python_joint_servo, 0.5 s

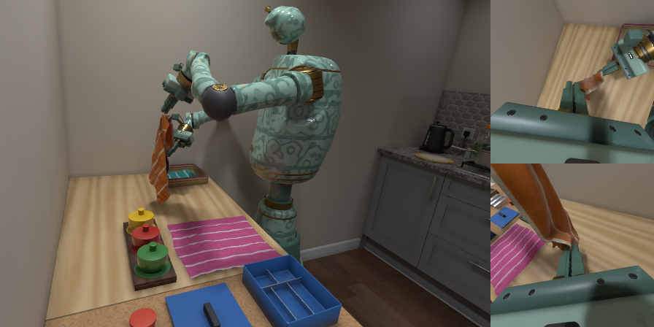R joints 53 39 -77 102 62 -32 12, 488 -28 206, 42 71 -56, 87 -50 1, 2. L joints 77 30 -65 116 89 -108 42, 492 59 395, 53 -25 -81, -81 -42 -41, 2. Torso joints 451. Base. Camera 352 1169 537, -15 -95 -28, -99 13 10
right.servo_j([0.927, 0.676, -1.346, 1.780, 1.087, -0.562, 0.204])
right.gripper.move(0.002)
left.servo_j([1.339, 0.526, -1.141, 2.023, 1.553, -1.878, 0.733])
left.gripper.move(0.002)
torso.move(0.451)
base.move(0.000, 0.000, 0.000)

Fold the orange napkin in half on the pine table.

right.servo_j([0.927, 0.677, -1.347, 1.780, 1.089, -0.561, 0.203])
right.gripper.move(0.000)
left.gripper.move(0.005)
